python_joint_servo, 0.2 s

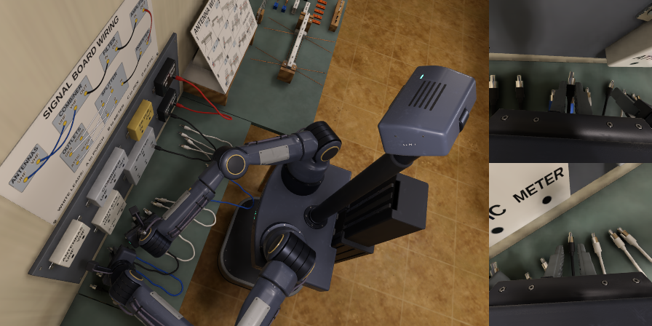R joints -39 95 40 34 -91 84 102, 554 228 854, 50 -28 -82, -49 -87 0, 22. L joints 70 68 77 91 -74 46 8, 578 344 864, 52 -36 -78, -17 -93 31, 12. Torso joints 507. Base. Camera 286 410 1985, 0 -43 -91, -94 -31 15
right.servo_j([-0.682, 1.656, 0.692, 0.602, -1.594, 1.463, 1.784])
right.gripper.move(0.022)
left.servo_j([1.223, 1.188, 1.338, 1.583, -1.284, 0.806, 0.136])
left.gripper.move(0.012)
torso.move(0.507)
base.move(0.000, 0.000, 0.000)

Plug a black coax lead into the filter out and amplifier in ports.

left.servo_j([1.230, 1.216, 1.361, 1.550, -1.229, 0.835, 0.095])
left.gripper.move(0.000)
